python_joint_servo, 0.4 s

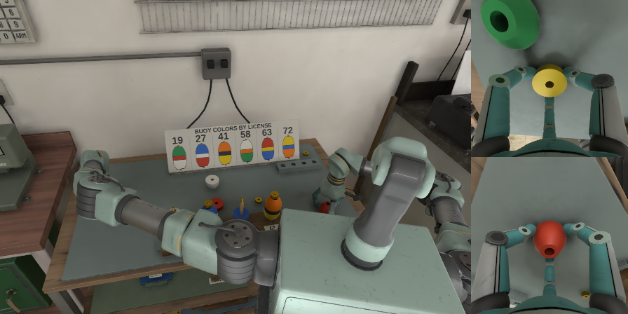R joints 77 22 -90 91 -134 103 95, 510 -75 29, 0 -1 -100, -54 84 0, 49, tips 0 -32 146, 29 16 146, -28 17 146. L joints 89 78 -116 52 -96 81 -84, 358 726 27, 0 0 -100, 86 -52 0, 49, tips 0 33 146, 28 -16 146, -28 -16 146. Torso joints 289. Base. Camera -291 187 890, 77 10 -63, 15 -99 3
right.servo_j([1.349, 0.381, -1.575, 1.583, -2.345, 1.798, 1.652])
right.gripper.move(0.049)
right.move_thumb(0.000, -0.032, 0.146)
right.move_index(0.029, 0.016, 0.146)
right.move_middle(-0.028, 0.017, 0.146)
left.servo_j([1.557, 1.368, -2.030, 0.911, -1.674, 1.412, -1.460])
left.gripper.move(0.049)
left.move_thumb(0.000, 0.033, 0.146)
left.move_index(0.028, -0.016, 0.146)
left.move_middle(-0.028, -0.016, 0.146)
torso.move(0.289)
base.move(0.000, 0.000, 0.000)

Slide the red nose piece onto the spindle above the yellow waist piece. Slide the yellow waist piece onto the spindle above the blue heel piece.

right.servo_j([1.445, 0.395, -1.571, 1.628, -2.281, 1.851, 1.549])
right.gripper.move(0.033)
right.move_thumb(0.000, -0.008, 0.136)
right.move_index(-0.003, -0.001, 0.129)
right.move_middle(0.002, -0.002, 0.130)
left.servo_j([1.747, 1.456, -2.014, 1.118, -1.909, 1.593, -1.375])
left.gripper.move(0.033)
left.move_thumb(0.000, 0.007, 0.135)
left.move_index(-0.004, 0.003, 0.128)
left.move_middle(0.004, 0.002, 0.128)
